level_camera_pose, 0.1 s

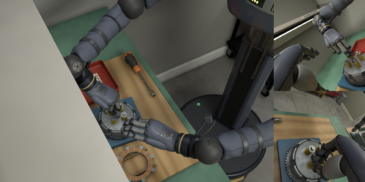R -97 1002 626, 0 100 0, 94 0 -35, 5, tips 18 37 124, 24 56 125, 6 59 126, -9 41 58, -22 41 52. L 14 932 487, -56 78 26, 71 62 -33, 96, tips 15 12 123, 21 -106 124, 4 -106 125, -13 -107 122, -28 -104 102. Base. Camera 1117, 0 82 57, 100 0 0
R476751407500600500594500465005t500500500i500500500m500500500r500500500l500500500 L503733372444578526571562467096t500500500i500500500m500500500r500500500l500500500 B500500500

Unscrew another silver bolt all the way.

R476750407500600500585500448013t499496500i500504500m500505500l500500501
